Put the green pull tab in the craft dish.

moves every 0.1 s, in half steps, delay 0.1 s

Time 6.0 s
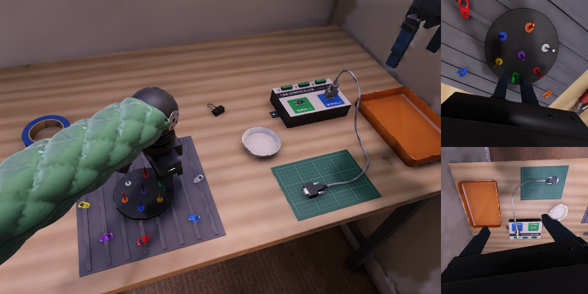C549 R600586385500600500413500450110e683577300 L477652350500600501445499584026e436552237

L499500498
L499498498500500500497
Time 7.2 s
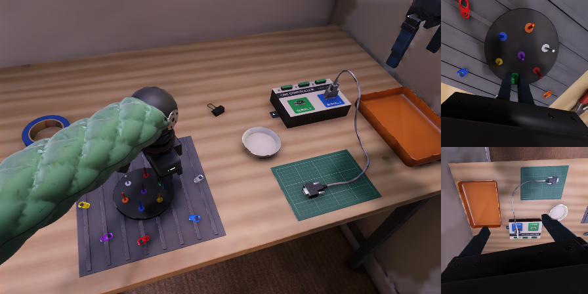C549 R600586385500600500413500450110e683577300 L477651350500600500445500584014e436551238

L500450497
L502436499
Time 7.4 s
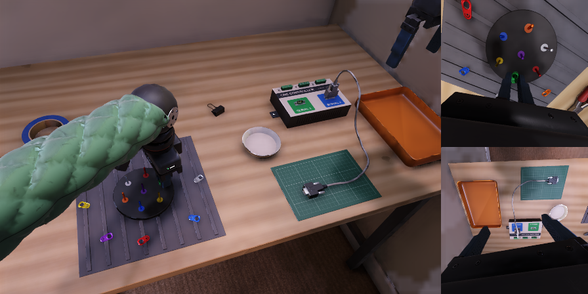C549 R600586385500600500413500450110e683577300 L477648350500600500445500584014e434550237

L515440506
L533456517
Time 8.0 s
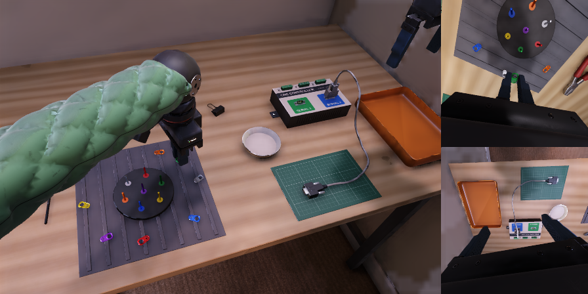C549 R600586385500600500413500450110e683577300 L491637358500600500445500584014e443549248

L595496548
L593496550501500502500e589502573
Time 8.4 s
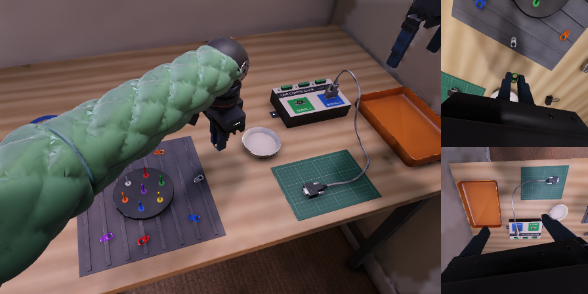C549 R600586385500600500413500450110e683577300 L512637370500600500445500584014e460549261

R498496497 L590506549e607502564
L585516546e611502559
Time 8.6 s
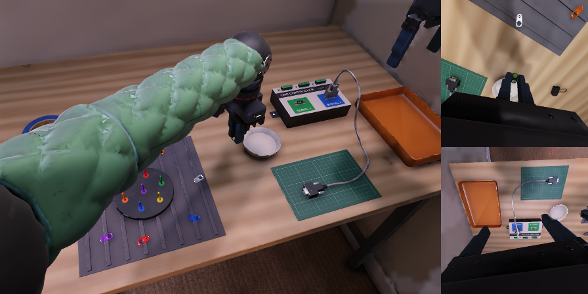C549 R600586385500600500413500450110e682578301 L522637376500600500445500584014e470549267

L567530535
L543542520
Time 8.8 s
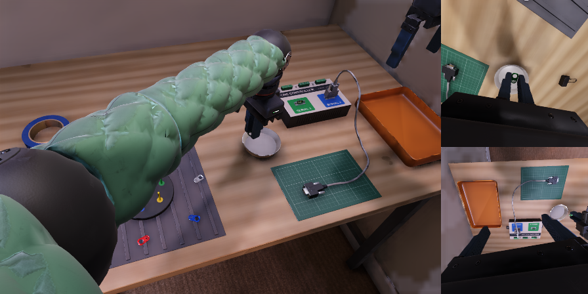C549 R600586385500600500413500450110e682578301 L531640381500600500446500584014e479550272

L518542507
L504532499
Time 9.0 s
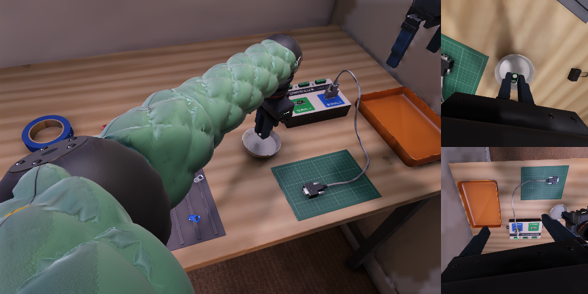C549 R600586385500600500413500450110e682578301 L535645383500600500446500584014e484552273

L499516498
hold
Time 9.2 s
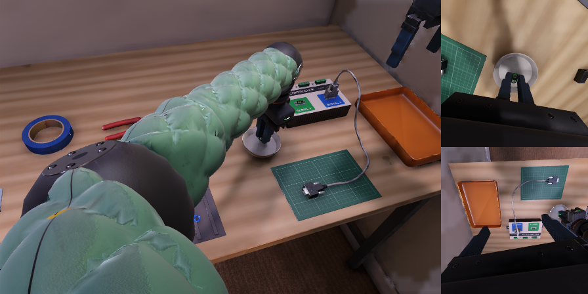C549 R600586385500600500413500450110e682578301 L535649383500600500445500584014e486552273

hold
hold
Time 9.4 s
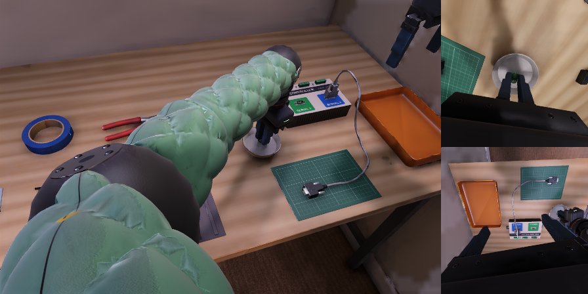C549 R600586385500600500413500450110e682578301 L535649383500600500446500584014e486552273

L499508496
L499520496
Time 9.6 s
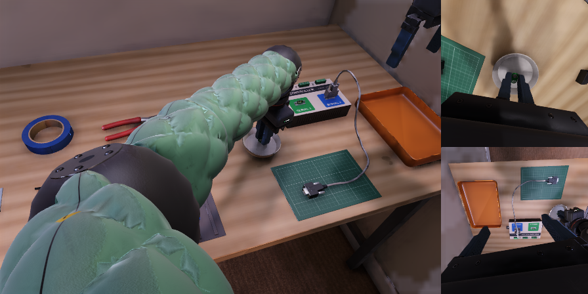C549 R600586385500600500413500450110e682578301 L535649383500600500446500584014e487553273

L499520496
L500512497
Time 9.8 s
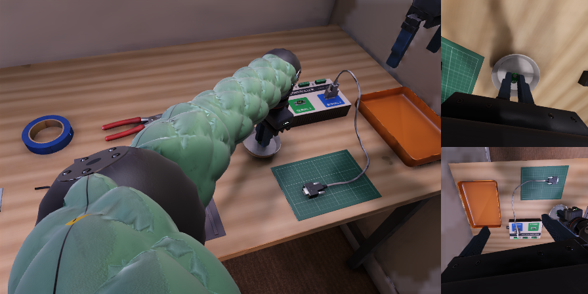C549 R600586385500600500413500450110e682578301 L535652383500600500446500584014e488554273

L500504497
hold
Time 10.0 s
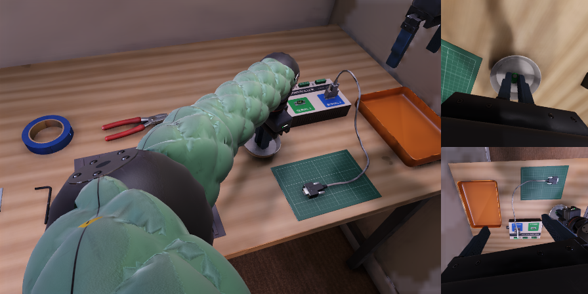C549 R600586385500600500413500450110e682578301 L535654383500600500445500584014e489554273

hold
hold
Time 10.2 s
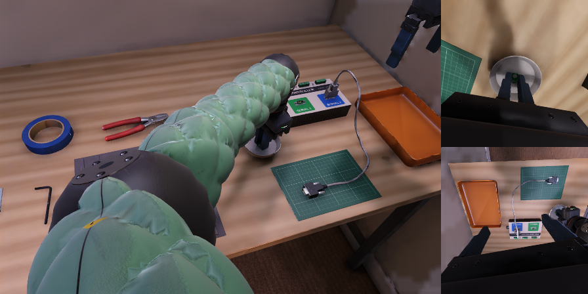C549 R600586385500600500413500450110e682578301 L535654383500600500445500584014e489554272

L499496496500500500522
hold
hold
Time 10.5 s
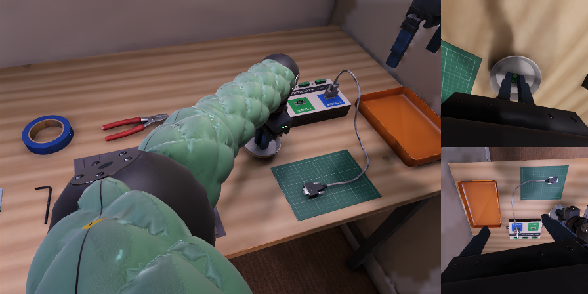C549 R600586385500600500413500450110e682578301 L535654383500600500445500584022e489554272

L500496497
L500490497
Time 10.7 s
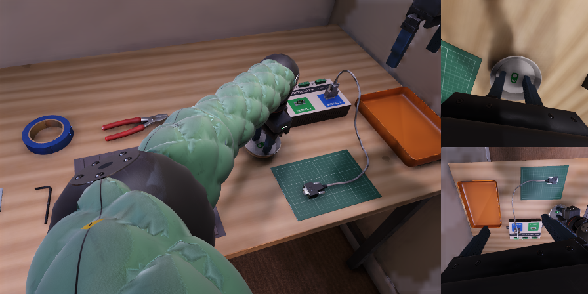C549 R600586385500600500413500450110e682578301 L535654383500600500445500584036e489554272

L500476497
L499460498
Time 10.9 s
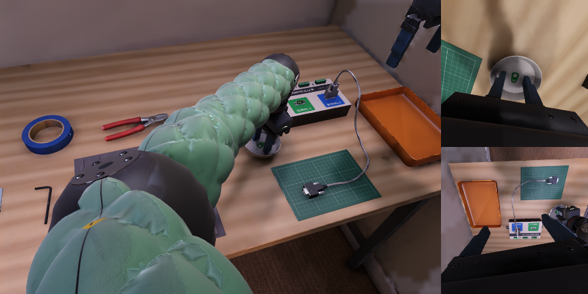C549 R600586385500600500413500450110e682578301 L535653383500600500445500584036e488554272

L498444497
L498430497e488474514
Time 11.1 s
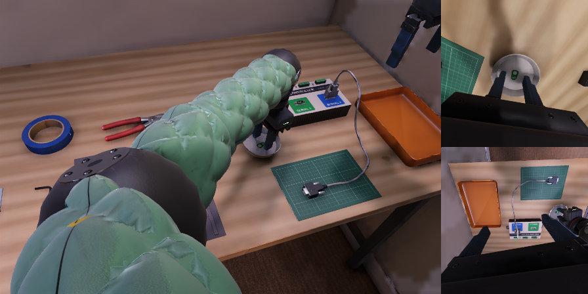C549 R600586385500600500413500450110e682578301 L536648383500600500445500584036e485552272

L500422497e485468517
L500426497
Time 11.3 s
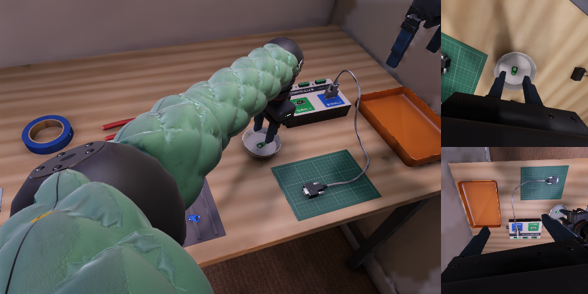C549 R600586385500600500413500450110e682577301 L535641383499600500445499584036e481549273

L498438497
L500458497
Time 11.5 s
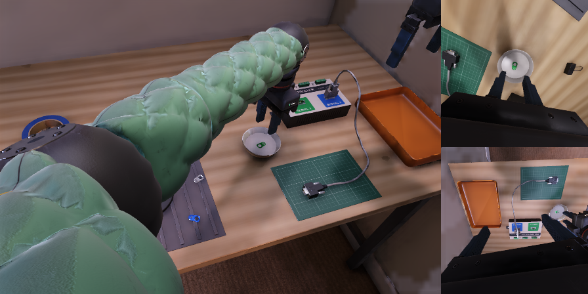C549 R600586385500600500413500450110e682578301 L535633383499600501445499584036e477547273

hold
hold
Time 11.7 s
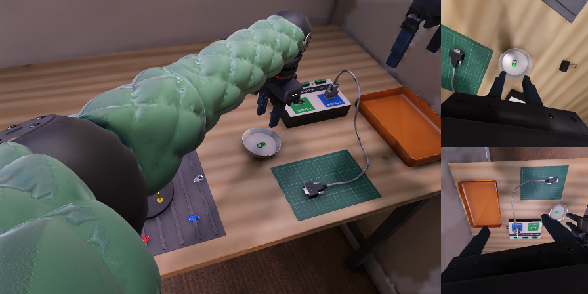C549 R600586385500600500413500450110e682578301 L535630383500600500445500584036e477546273

hold
hold
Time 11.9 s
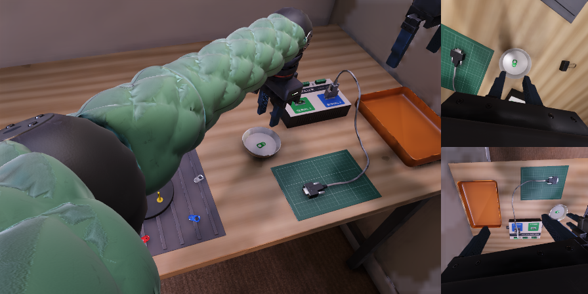C549 R600586385500600500413500450110e682578301 L535630383500600500445500584036e477546273

hold
hold
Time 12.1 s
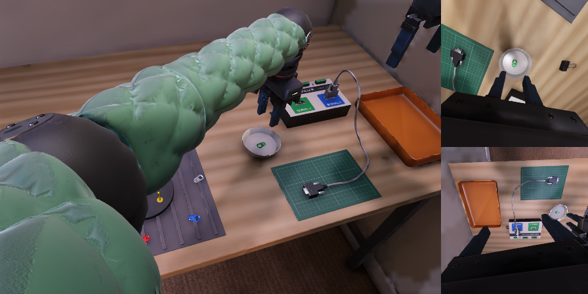C549 R600586385500600500413500450110e682578301 L535630383500600500445500584036e477546273

hold
hold
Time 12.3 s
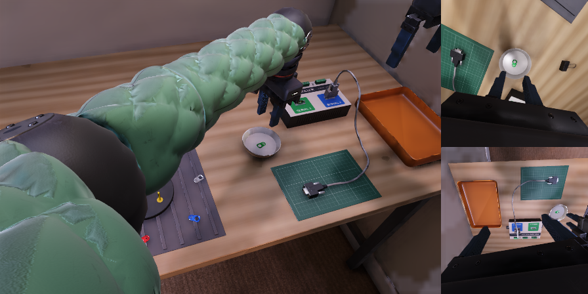C549 R600586385500600500413500450110e682578301 L535630383500600500445500584036e477546273

hold
hold
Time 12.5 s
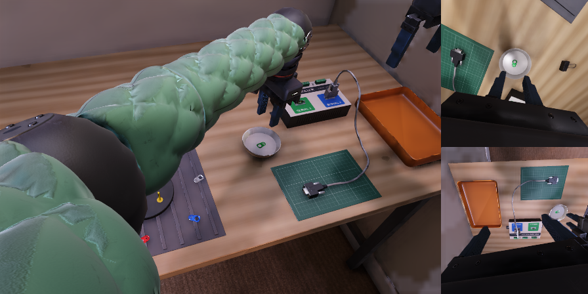C549 R600586385500600500413500450110e682578301 L535630383500600500445500584036e477546273

done
